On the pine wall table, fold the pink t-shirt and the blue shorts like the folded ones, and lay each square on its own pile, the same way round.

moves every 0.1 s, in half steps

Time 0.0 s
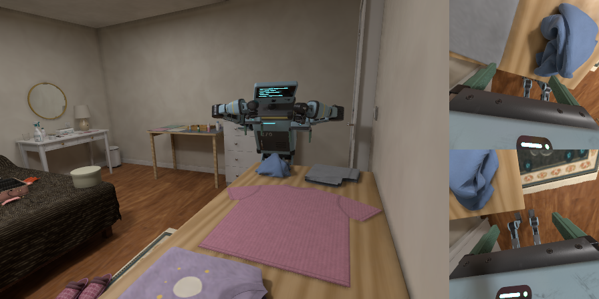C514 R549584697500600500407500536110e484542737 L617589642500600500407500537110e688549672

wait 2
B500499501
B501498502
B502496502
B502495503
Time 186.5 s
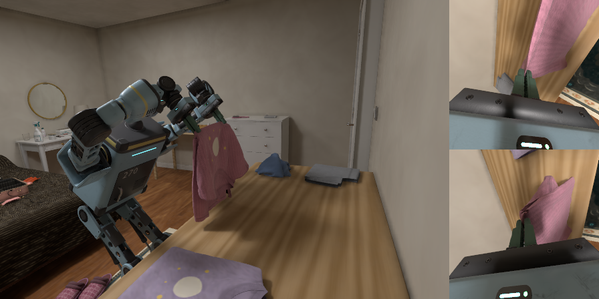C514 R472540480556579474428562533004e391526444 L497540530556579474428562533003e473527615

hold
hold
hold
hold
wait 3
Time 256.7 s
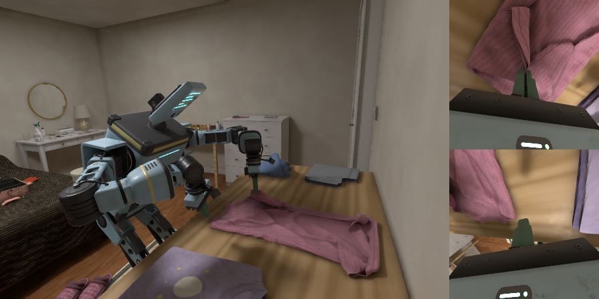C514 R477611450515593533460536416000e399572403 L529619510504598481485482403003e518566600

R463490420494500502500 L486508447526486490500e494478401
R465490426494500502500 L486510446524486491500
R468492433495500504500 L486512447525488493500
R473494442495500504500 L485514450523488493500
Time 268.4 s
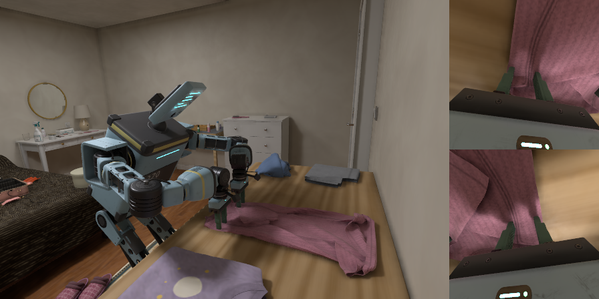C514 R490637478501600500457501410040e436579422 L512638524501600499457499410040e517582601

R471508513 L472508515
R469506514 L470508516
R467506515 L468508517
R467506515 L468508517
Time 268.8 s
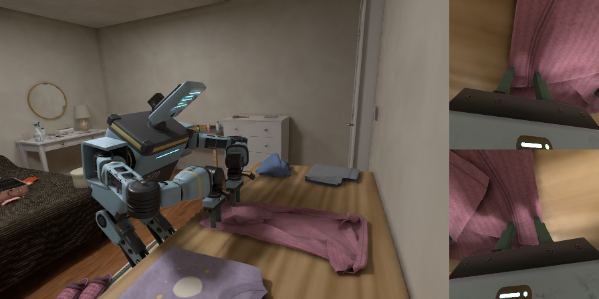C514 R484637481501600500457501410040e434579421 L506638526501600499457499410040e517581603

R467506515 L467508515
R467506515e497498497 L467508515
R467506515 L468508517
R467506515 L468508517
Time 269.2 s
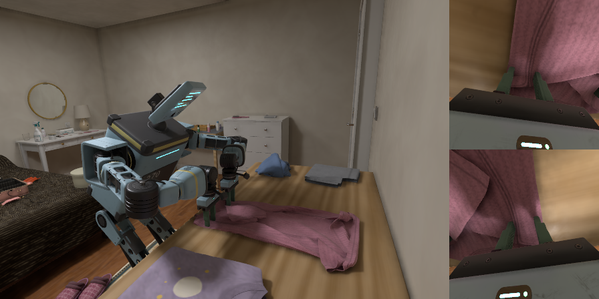C514 R478637484501600500457500410040e433579420 L500638529501600499457499410040e516582605

R469506514 L470508516
R469506514 L470508516
R469506514 L470508516
R471506513 L472508515
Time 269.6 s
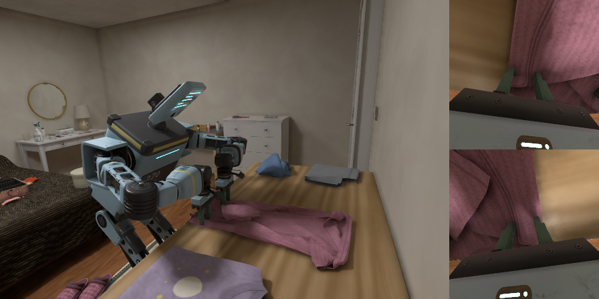C514 R472637487501600500457500410040e433579420 L494638532501600499457499410040e516583606

R472506511 L473508514e500500504
R474506510 L473508514e501498502
R476506509 L475508514
R478506509 L479508512
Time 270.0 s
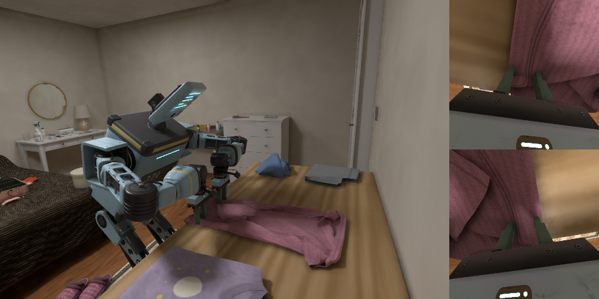C514 R467637489501600500457500410040e432580420 L489638534501600499457499410040e516582607

R479506508 L481508512
R482506509 L480508510
R484506508 L484508508
L490508506
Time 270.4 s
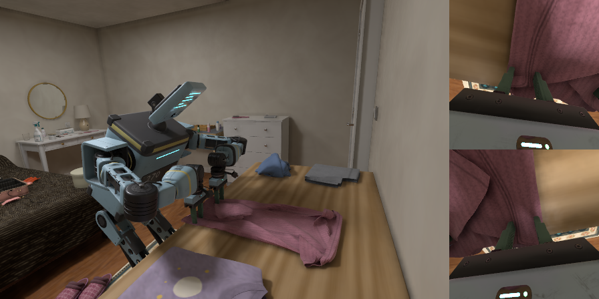C514 R464637491501600500457500410040e432580420 L486638535501600499457499410040e516583607

hold
hold
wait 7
R494506500 L493508505
R491506504 L488508507
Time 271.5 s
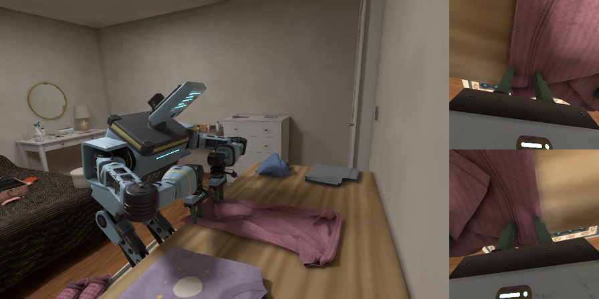C514 R464637491501600500457500410040e432580420 L486638536501600499457499410040e516583607

R489506504 L483508511
R487506505 L481508512
R487506505 L481506512
R487506505 L480506510
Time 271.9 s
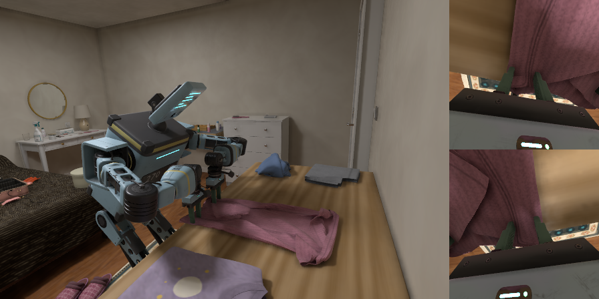C514 R462637492501600500457500410040e432581420 L482638538501600499457500410040e516584607

R487506505 L484508508
R489506504 L486506508
R494506502501500502500
hold
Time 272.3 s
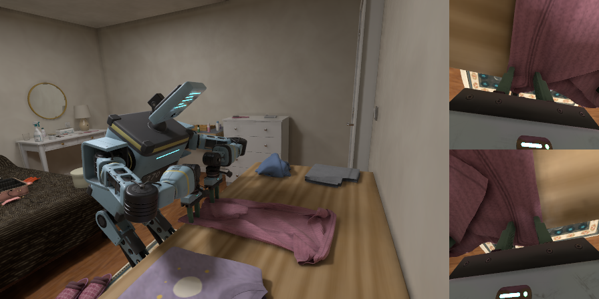C514 R460637493501600500457500410040e432581420 L480638538501600499457500410040e516584607

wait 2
R498504501
R498498501 L497498503
R497490499 L497490503
R497482499 L501482502
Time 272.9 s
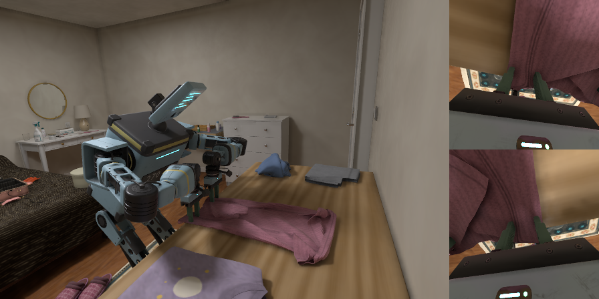C514 R460636492500600500457500410040e432581420 L480636539500600500457500410040e516584607

R500476500 L500474500
R502472499e502480499 L502472499
R502472499e501478497 L502470499
R502470499e501480497 L502468499
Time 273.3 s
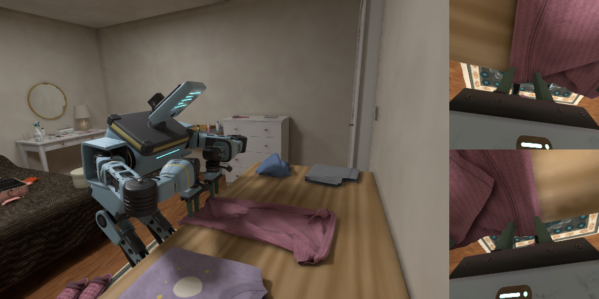C514 R460630492500600500457500410040e433577420 L480630539500600500457500410040e516580607

R504468499e501482497 L504466499
R514464491e499476496 L515464494
R524462480 L530460489
R536460467 L549458481
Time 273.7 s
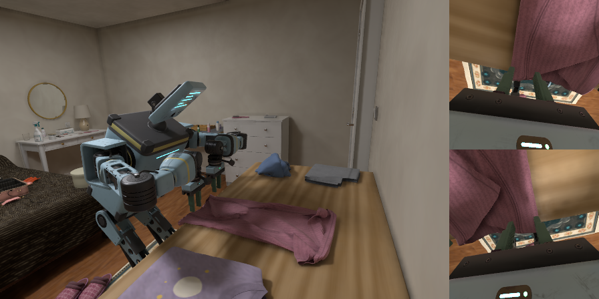C514 R464622489500600500457500410040e432572419 L485622537500600500457500410040e517576607

R549458455 L563456476
R560458445 L579458472
R568462437 L588462468e502474489
R568470437 L590470467e502478484
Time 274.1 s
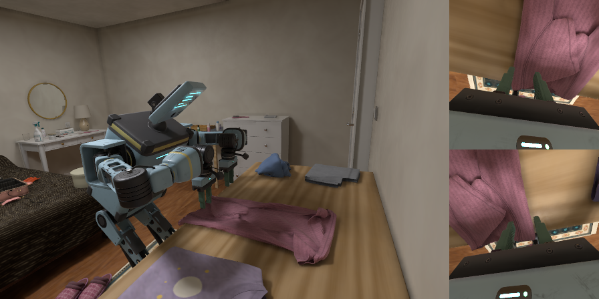C514 R477613478500600501457501410040e430568417 L502613531500600500457500410040e518570606

R566478436 L587478471e502484482
R561488440497500499500 L582486473
R554494445 L578494474
R550498446 L574498476
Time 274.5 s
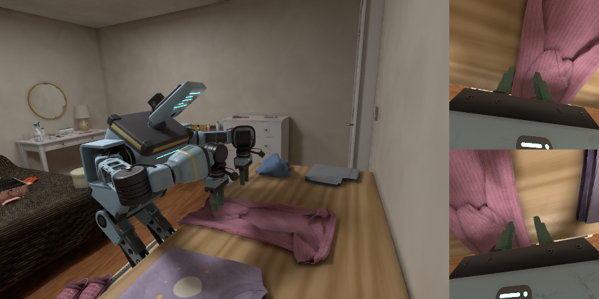C514 R490610465500600500457500410040e430566417 L520610525500600500457500410040e518568602

R550498446 L573498478
R548498447 L569498480
R545498449 L568498482
R543498449 L566498483e499488470
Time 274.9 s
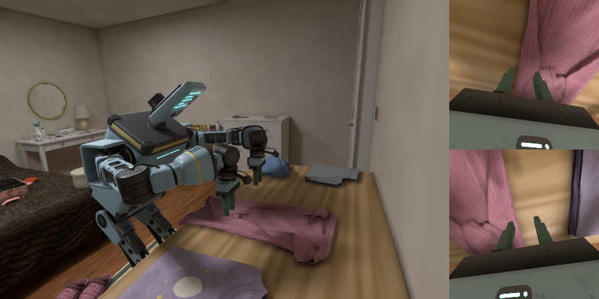C514 R500610454500600501457500410040e431566418 L535610520500600500457500410040e518568596

R542500452 L564498482
R538500453 L560498483
R533500457 L554500486
R530500461 L551498487
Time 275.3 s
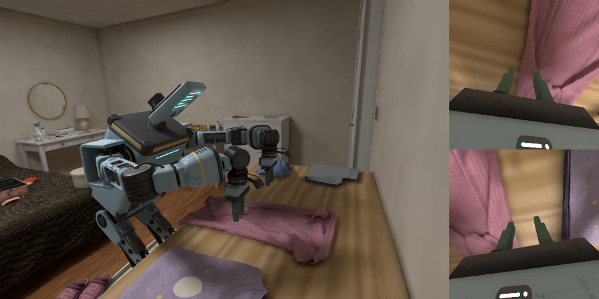C514 R507610444500600501457501410040e434565420 L547610517499600500457499410040e517566588

R528500466 L545498489
R525500469 L539500491
R520500473 L533500492
R513500484 L519500495
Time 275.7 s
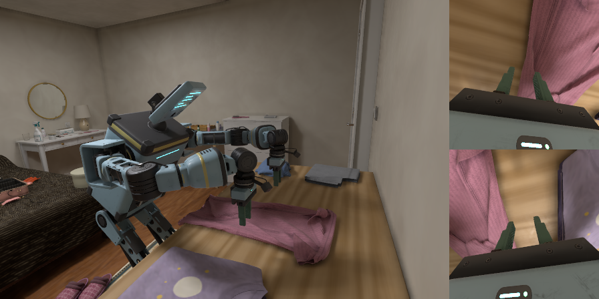C514 R512610438500600501457501410040e437565423 L555610515500600500457499410040e516565581

hold
hold
hold
B501500500
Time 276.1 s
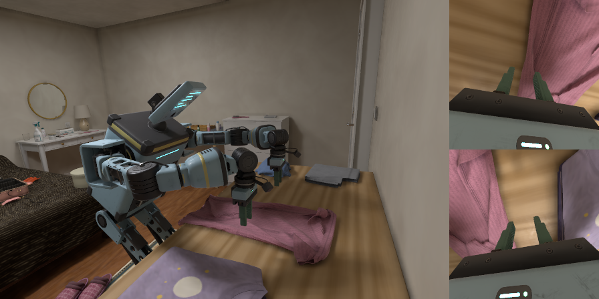C514 R513610438500600501457501410040e437565423 L555610515500600499457500410040e516565581

B508500500
B521500500
L506504498 B536500500
B548500500
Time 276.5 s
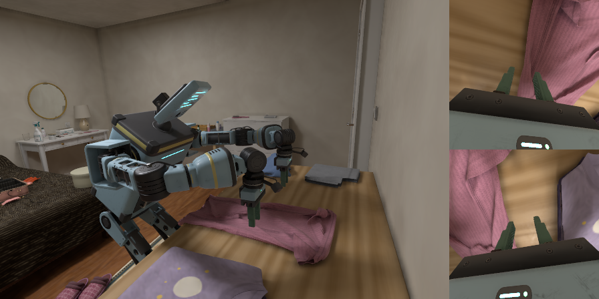C514 R522609433500600500457501410040e444565419 L565609510500600499457500410040e524565577

B556500501
B559500501
B558500500
B552500500
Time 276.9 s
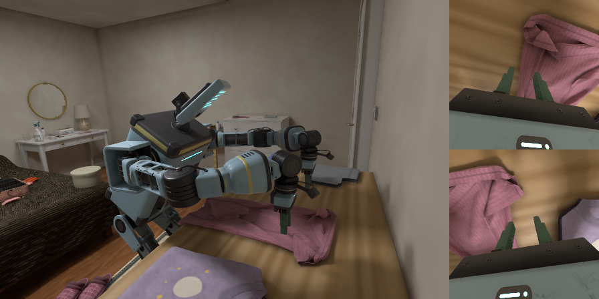C514 R545610422500600501457501410040e467565409 L588610499500600500457500410040e546565567

B542501500
B529501501
B514500500
hold
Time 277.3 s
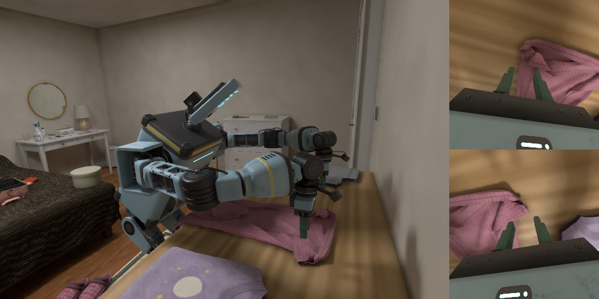C514 R556610418500600501457500410040e480565403 L598610495500600500457499410040e558565561

R494496500
hold
hold
hold
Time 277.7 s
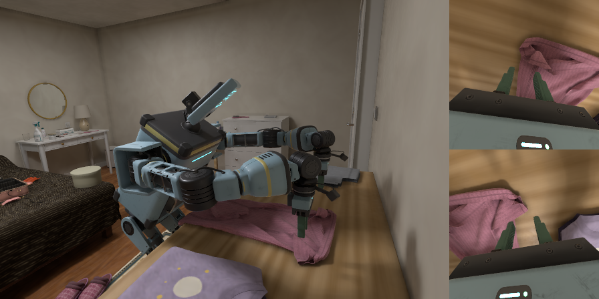C514 R554610418500600501457501410040e479565403 L597610495500600500457500410040e558565561

hold
hold
R500502500500504500500 L500502500500494500500
R500506500500508500500 L500504500500486500500
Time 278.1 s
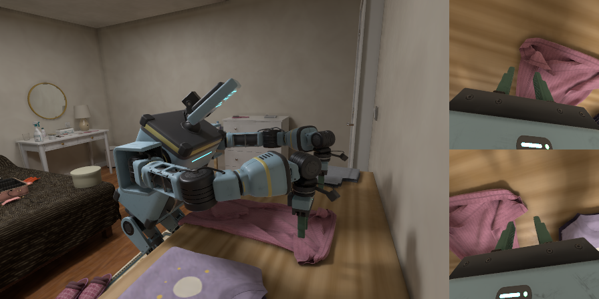C514 R555610418500600501455501411040e479565403 L597610495500600500460500408040e558565561

R498508501500510500500 L500506500500482500500
R498508501500512500500 L500506500500480500500
R499508503500514500500 L501506497500478500500
R499510503500514500500 L501508497500476500500
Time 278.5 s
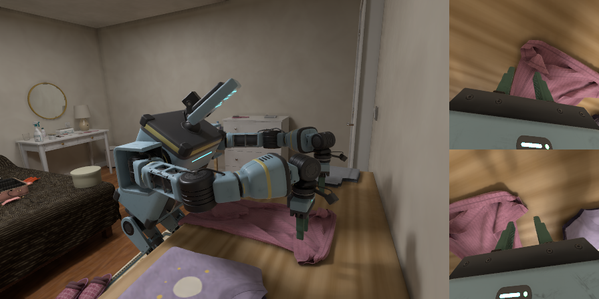C514 R554612419500600500447500415040e479566403 L597611495500600500475500403040e558566561

R499512503500516500500 L499508498500474500500
R498512501500518500497 L499508498500472500497
R498512501500518500500 L499508498500470500497
R498512501500518500500 L502510499500468500500
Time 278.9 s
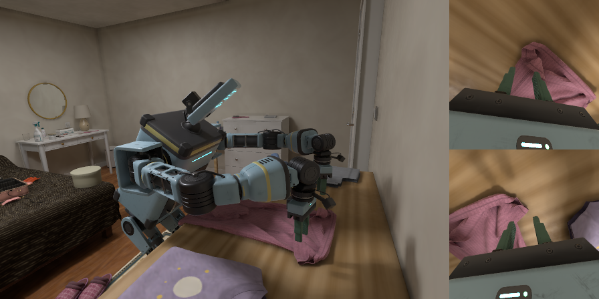C514 R554614419500600500436500423037e478567403 L597613495500600500496500400037e558567560

R499512503500520500500 L502510499500468500500
R499512503500522500500 L499510498499466498500
R499514503500522500500 L499510498499464498500e501500502
R496516501500522500500 L499510498498464501500
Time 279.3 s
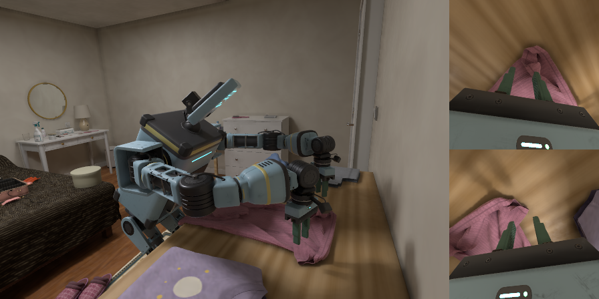C514 R554617419500600500425500434037e478569402 L597615494501600500522500402037e558568560

R497516503500522500500 L501510497498464501500
R499514503500522500500 L502512499500462500500
R499514503500522500500 L501510497500462500500
R498514501500522500497 L499510498500462500497
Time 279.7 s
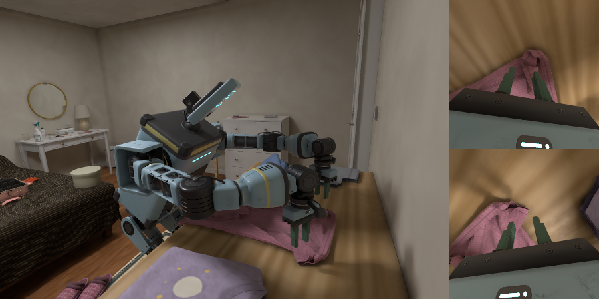C514 R553621420500600500415500448037e478570402 L598618494500600500549500413037e558570560

R498514501500522500500 L499512498500464500497
R497514503500522500500 L499512498500464500500
R497516503500522500500 L500512500500464500500
R498514501500522500500 L502510499500464500500
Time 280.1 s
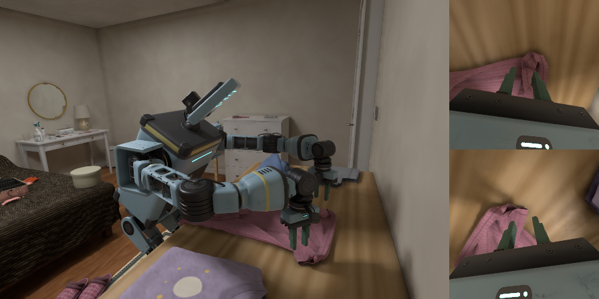C514 R553624420500600500407500463034e477572402 L598620494500600500570500429034e557572559

R498512501500520500500 L501510497500466500500e498498501
R499512503500520500500 L499510498500468500500
R499512503500518500500 L500508500500470500500
R499512503500516500500 L502508499500472500500
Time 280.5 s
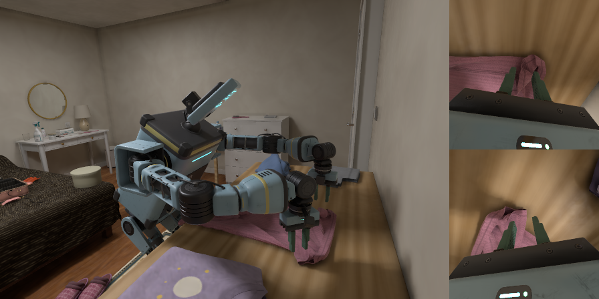C514 R552626421500600500403500476034e477574402 L598622493500600500585500448034e557572559

R498512501500516500500 L501508497499474498500
R498510501500516500500 L499508498499474498500
R498508501499514498500 L500506500500476500500
R498508501499512498500 L500506500500480500500
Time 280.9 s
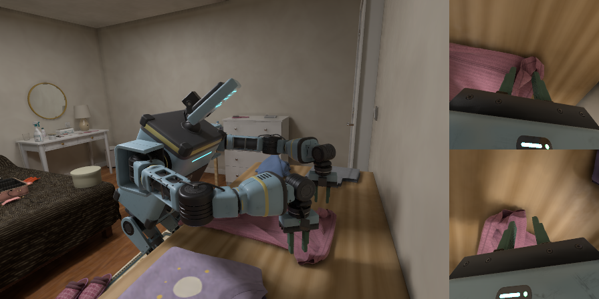C514 R552628421500600500401500487034e477575402 L598624493500600500594500465034e557573559

R500508500500510500500 L499506498500484500500
R501506502500508500500 L500506500500486500500
R501504502500506500500 L500502500500490500500
hold
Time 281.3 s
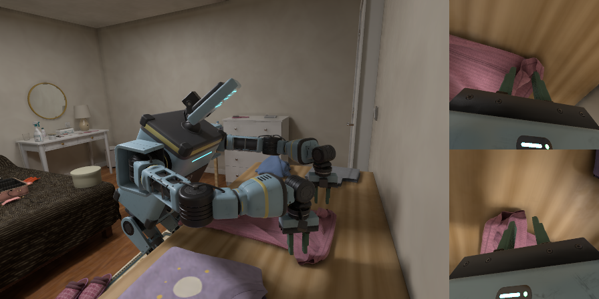C514 R552630421500600500400500493034e477575402 L598625493500600500596500473034e557574559

hold
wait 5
R498502501 L501506502500502500500
R498506501500502500500 L501514504500504500500
R497512499 L502520506500506500500
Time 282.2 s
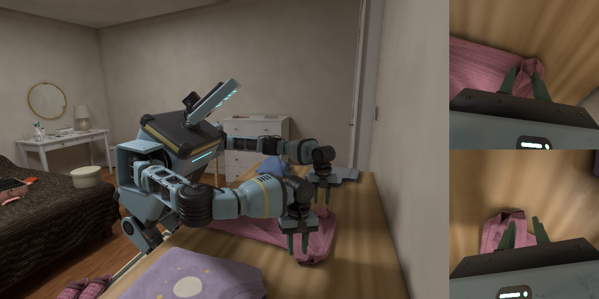C514 R552630421500600500400500493034e477576402 L598626493500600500596500472034e557575559

R499514498500504500500 L504522505500508500500
R499514498 L504524505500508500500
R500516500500504500500 L501526504500506500500
R500518500 L501524504500504500500
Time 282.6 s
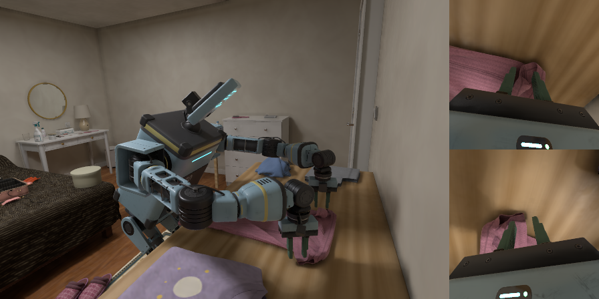C514 R552633421500600500400500496034e476577402 L598631494500600500594500467034e557577560

R500518500 L501522502
R500516500 L500520500500502500500
R500516500 L500520500
R500514500 L500514500500502500500
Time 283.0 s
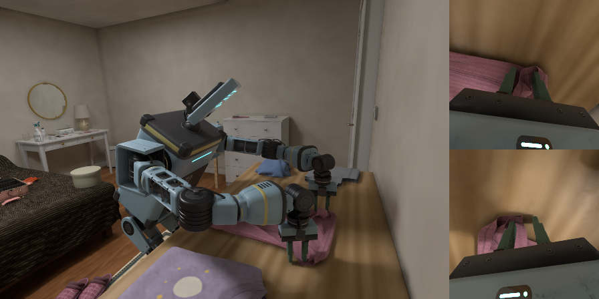C514 R552637421500600500400500496034e476579402 L598635495500600500594500465034e557580559

R500512500 L500510500
L502506499
L502504499
hold
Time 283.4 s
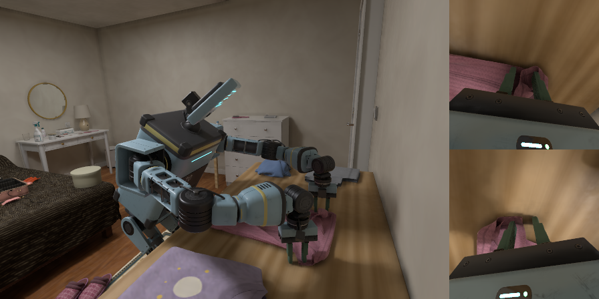C514 R552638421501600499400501496034e476579402 L598637495500600500594500465034e557580559

hold
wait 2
R498506501501500502495 L498500501500500500494
R498504501501500502491 L496500501500500500490
hold
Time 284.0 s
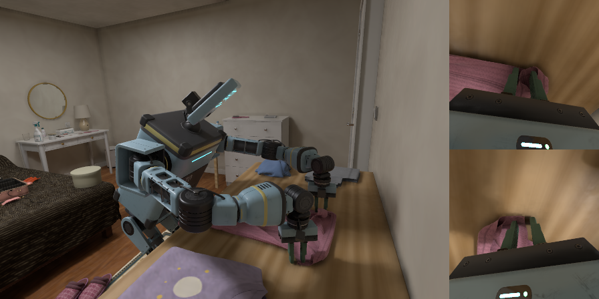C514 R552637421501600500400501496025e476579402 L598637495500600500594500465024e557580560

R497504499501500502494 L496500501500500500494
L494500500
R497504499501500502495 L496500500500500500496e501496504
L496502501e502494506
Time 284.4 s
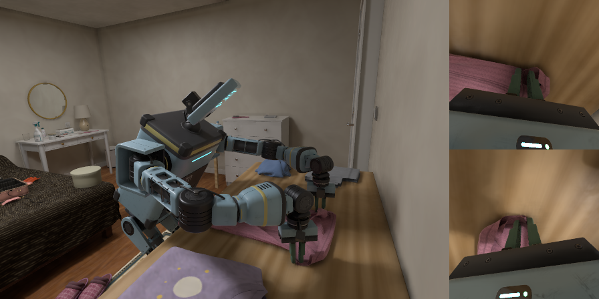C514 R552637421500600500400500496014e476579402 L597637495500600500594500465014e557580561

R497504499500500500495 L496500501500500500495
L496500501
R497504499501500502497 L496498501500500500497
L496500501
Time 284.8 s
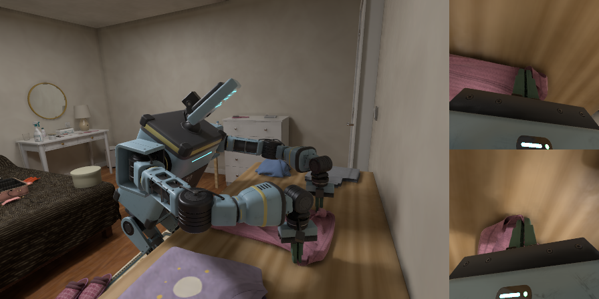C514 R551637421500600500400500496004e476580402 L596637495501600500594500465002e557580562

R498504501 L496502501
L496502501
L496500501
hold
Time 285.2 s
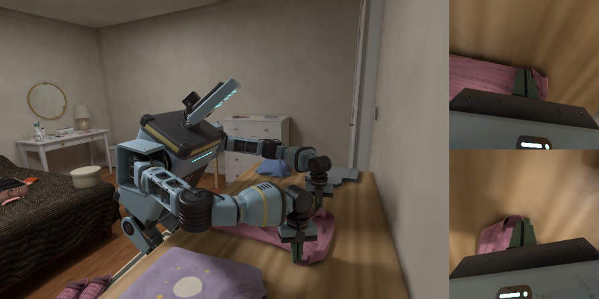C514 R551637421500600500400500496004e476580402 L595637496501600500594500465002e557580563

hold
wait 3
R499500498500498500500 L501494502500502500500
R499494498500496500500 L503488503500506500500
R502486499498494501495 L503484503500508500500
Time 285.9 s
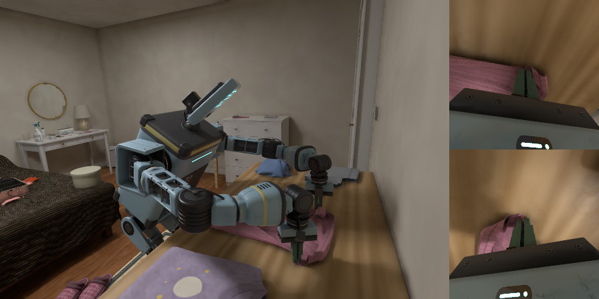C514 R551637421500600500400500494003e476579401 L596635496501600500593500462002e558580563

R504480499498492501500 L504480505501508502500
R506478498500492500500 L507478506501510502500
R506480498500494500500 L507480506500510500500
R504482499500494500500 L504484505500508500500
